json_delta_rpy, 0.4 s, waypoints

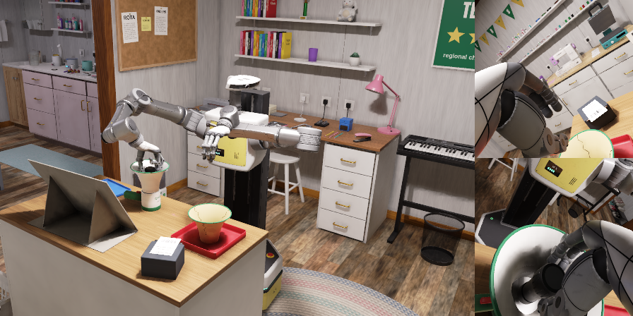R 615 -111 181, 0 2 -100, -91 41 0, 50, tips 13 17 133, 26 84 135, 6 83 135, -11 44 69. L 625 190 298, 49 9 -87, -85 -15 -50, 32, tips 15 -26 134, 25 -75 135, 7 -75 135, -11 -76 131. Base. Camera 2044 1039 881, -84 -43 -33, -46 88 3

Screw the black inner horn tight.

{"right": {"position": {"x": -1.1, "y": 1.2, "z": 0.0}, "rotation": {"roll": -0.6, "pitch": 0.2, "yaw": 50.1}, "thumb": {"thumb_x": 0.3, "thumb_y": 0.1, "thumb_z": 0.1}, "index": {"index_x": 0.0, "index_y": -0.2, "index_z": 0.0}, "middle": {"middle_x": 1.0, "middle_y": 1.0, "middle_z": 1.0}, "ring": {"ring_x": 0.0, "ring_y": 0.2, "ring_z": 1.6}}, "left": {"position": {"x": -0.5, "y": 0.4, "z": 0.0}, "thumb": {"thumb_x": -0.2, "thumb_y": 0.8, "thumb_z": 0.0}, "index": {"index_x": 0.0, "index_y": -0.1, "index_z": -0.7}, "ring": {"ring_x": 0.0, "ring_y": 0.1, "ring_z": 0.0}}, "base": {"forward": 0.2, "left": 0.0, "turn_left": 0.0}}
